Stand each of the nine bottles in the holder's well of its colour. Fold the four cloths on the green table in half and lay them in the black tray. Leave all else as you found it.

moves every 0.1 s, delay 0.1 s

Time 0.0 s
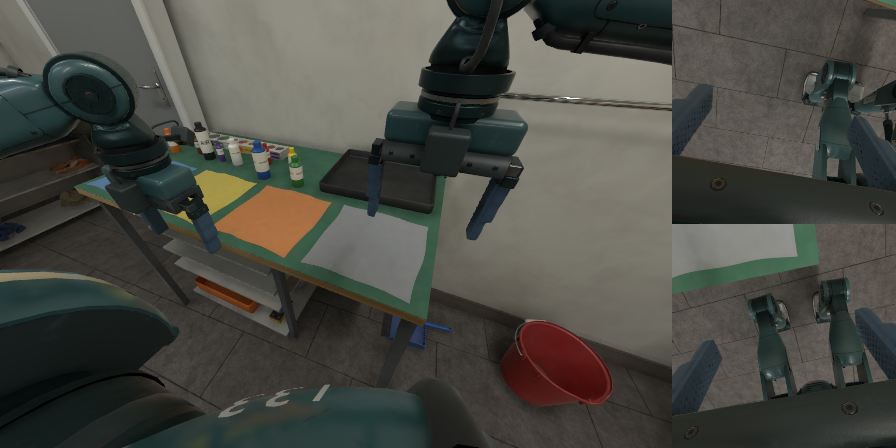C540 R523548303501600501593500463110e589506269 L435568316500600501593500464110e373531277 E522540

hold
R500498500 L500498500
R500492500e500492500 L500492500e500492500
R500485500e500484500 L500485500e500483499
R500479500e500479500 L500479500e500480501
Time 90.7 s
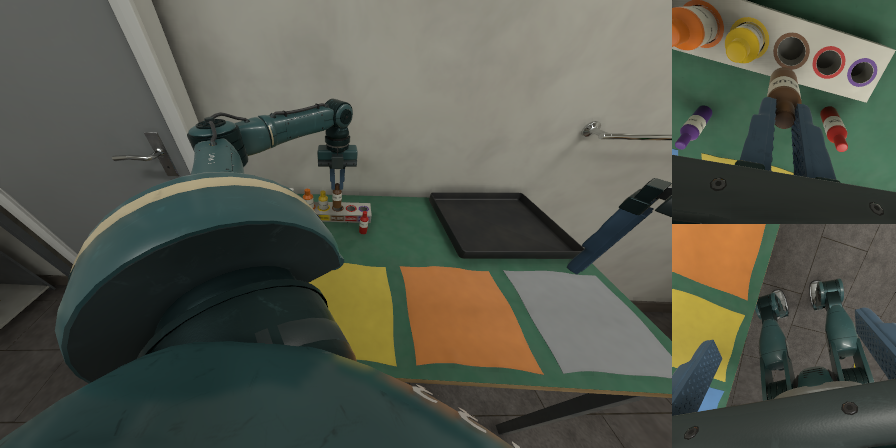C541 R565547271501600500550500413110e595506203 L499599404500600500600500501015e444546351 E560541

L500510514
L500511508
L500510503
L500507501
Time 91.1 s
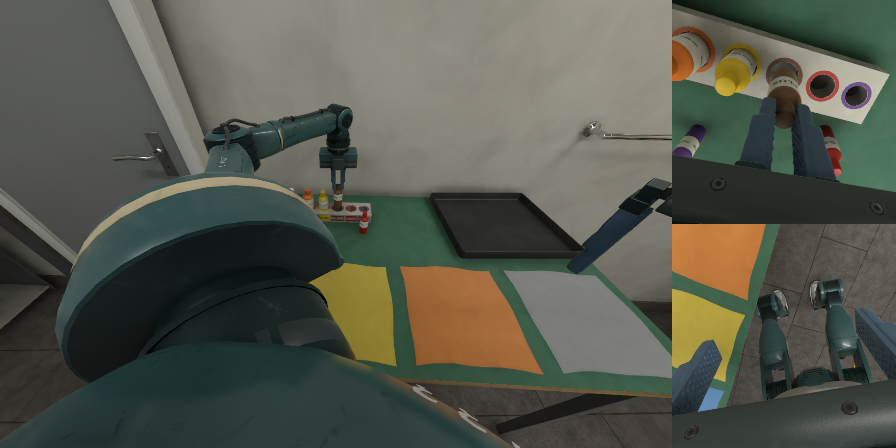C541 R565547271501600500550500413110e595506203 L499604408500600500600500501015e448548352 E560541

L500504500
hold
hold
L500500500
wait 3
L500501500
L500502501
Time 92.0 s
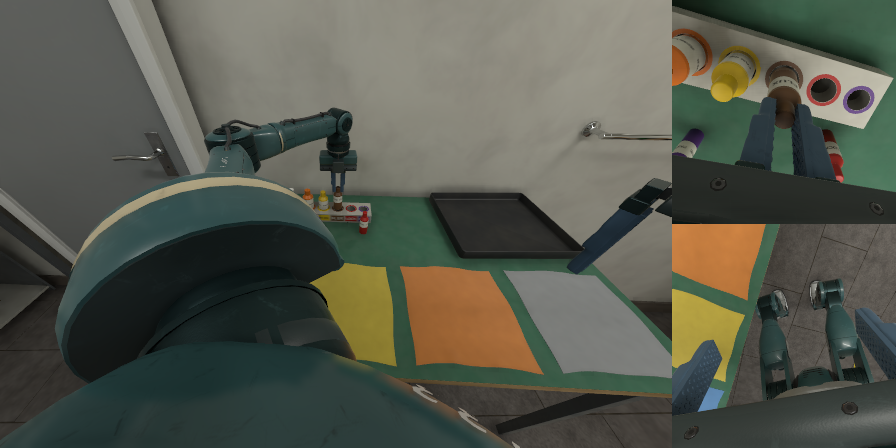C541 R565547271501600500550500413110e595506203 L499605408500600500600500501015e448548352 E560541

L500503501
L500503500
L500504499
L500505500
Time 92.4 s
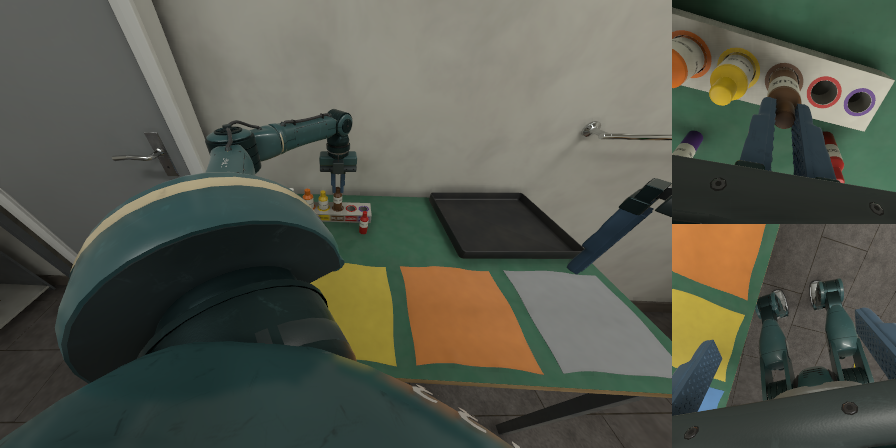C541 R565547271501600500550500413110e595506203 L499606408500600500600500501015e448548352 E560541

L500506500
L500508500
L500509500
L500509500
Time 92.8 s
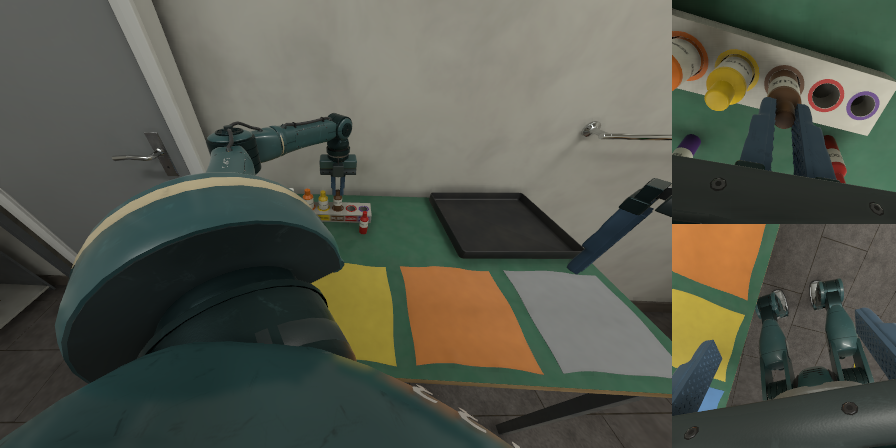C541 R565547271501600500550500413110e595506203 L499609408500600500600500501015e448549353 E560541

L500509500
L500507500
L500504500
L500503500
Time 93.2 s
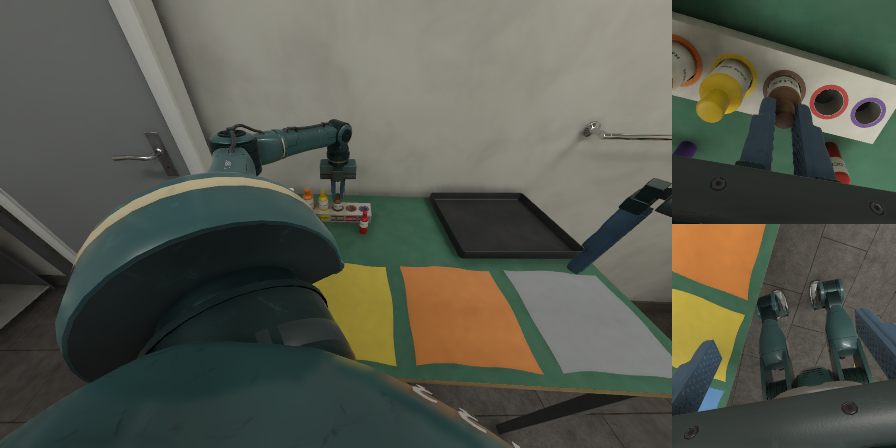C541 R565547271501600500550500413110e595506203 L499612408500600500600500501015e448550353 E560541

hold
hold
L500504500500500501513
hold
L501502500
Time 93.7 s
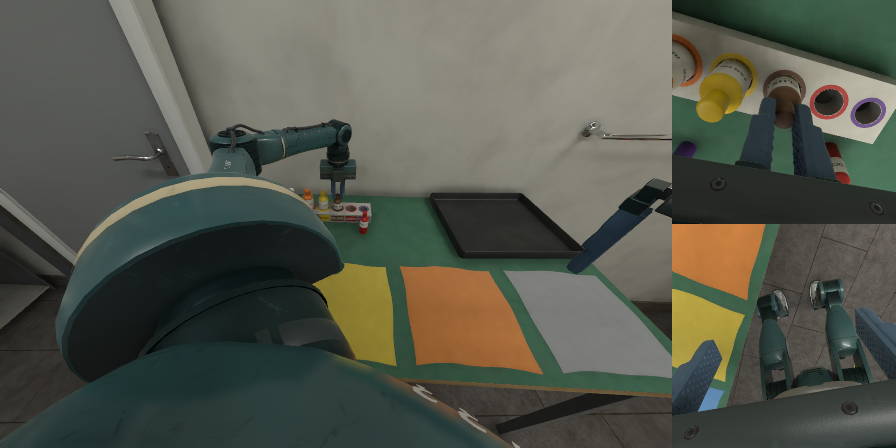C541 R565547271501600500550500413110e595506203 L499613408500600500600500501020e448550353 E560541

L500499500
hold
hold
hold
